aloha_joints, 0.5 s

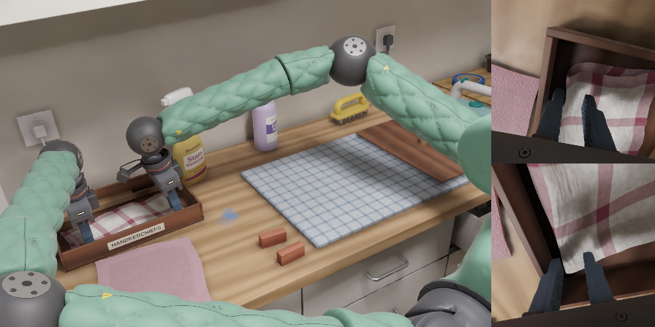R joints 118 -4 -112 74 -59 87 -9, 763 245 47, -3 -17 -98, 98 -19 0, 25. L joints -49 126 48 93 114 -81 -73, 805 457 43, -1 -3 -100, 98 -20 0, 22. Torso joints 444. Base. Camera -119 695 723, 68 -53 -51, -64 -76 -7
[-0.857, 2.194, 0.834, 1.624, 1.982, -1.419, -1.273, 0.20, 2.052, -0.065, -1.948, 1.300, -1.023, 1.517, -0.166, 0.23, 0.444, 0.000, 0.000, 0.000]

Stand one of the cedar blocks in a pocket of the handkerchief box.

[-0.728, 2.166, 0.815, 1.713, 2.035, -1.462, -0.881, 0.33, 2.160, 0.006, -1.877, 1.523, -1.050, 1.564, -0.388, 0.38, 0.445, 0.000, 0.000, 0.000]
